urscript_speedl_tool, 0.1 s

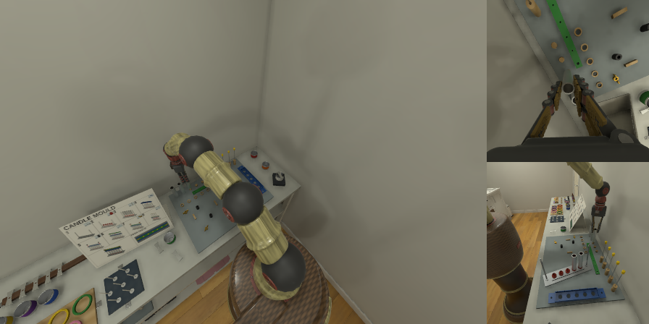R -384 900 625, 0 100 0, 23 0 -97, 25. Base. Camera 1054, 0 76 65, 100 -1 0

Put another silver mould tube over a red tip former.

speedl(in_tool([0.120, 0.039, -0.145, 0.01, 0.02, 0.04]), a=5)
rq_move(217)
set_base([0.000, 0.000, 0.00])
